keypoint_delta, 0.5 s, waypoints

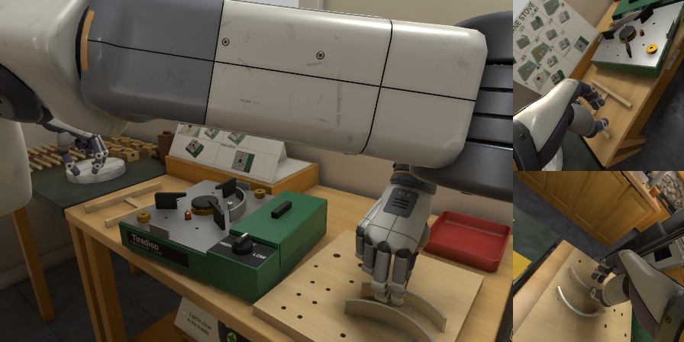R 180 324 405, -2 100 -1, -67 -2 -75, 14, tips 15 33 124, 24 61 125, 6 61 125, -10 40 66, -21 39 59. L -405 268 786, 0 100 -1, -93 0 -36, 24, tips 15 -28 124, 24 -67 125, 6 -67 125, -10 -40 66, -22 -39 60. Base. Camera 1186, -1 34 94, 100 3 0

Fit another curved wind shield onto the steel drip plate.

R498540503505500502500500495t500499500i500501500m500501500r500500500l500500500 L500500500496500499505500502t500500500i500500500m500501500l500500500 B500500500
